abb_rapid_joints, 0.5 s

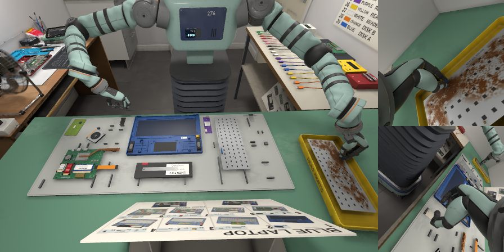R joints 8 81 -13 113 127 -82 -44, 348 -360 70, 0 -14 -99, 3 99 -14, 13, tips 14 21 91, 14 58 92, 5 36 62. L joints 49 55 -36 69 66 -104 134, 585 476 44, 12 -10 -99, -14 -99 8, 0, tips 12 -35 104, 17 -45 105, 1 -44 104. Torso joints 241. Base. Camera 928 -59 581, -68 -1 -73, 1 100 -1
T_ROB_R: MoveAbsJ [8.2,81.4,-12.6,113.2,127.3,-82.5,-43.9], vmax, fine, tool0;
T_ROB_R: g_MoveTo 13.4;
T_ROB_R: Set_thumb [14.4,21.1,90.6];
T_ROB_R: Set_index [14.3,57.9,92.1];
T_ROB_R: Set_middle [5.3,36.3,62.2];
T_ROB_L: MoveAbsJ [48.6,55.3,-35.8,69.5,65.8,-103.6,133.8], vmax, fine, tool0;
T_ROB_L: g_MoveTo 0.0;
T_ROB_L: Set_thumb [11.6,-35.3,103.6];
T_ROB_L: Set_index [17.3,-44.7,105.0];
T_ROB_L: Set_middle [1.3,-44.4,103.9];
Set_torso [241.0];
Set_base [0.0,0.0,0.0];

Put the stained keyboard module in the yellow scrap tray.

T_ROB_R: g_MoveTo 13.7;
T_ROB_R: Set_thumb [13.7,20.5,90.6];
T_ROB_R: Set_index [13.8,58.4,92.0];
T_ROB_R: Set_middle [5.3,36.3,61.7];
T_ROB_L: MoveAbsJ [47.6,54.0,-36.5,67.3,63.0,-99.5,132.3], vmax, fine, tool0;
T_ROB_L: Set_thumb [14.6,-66.0,84.6];
T_ROB_L: Set_index [16.2,-21.7,92.3];
T_ROB_L: Set_middle [4.0,-35.6,98.9];
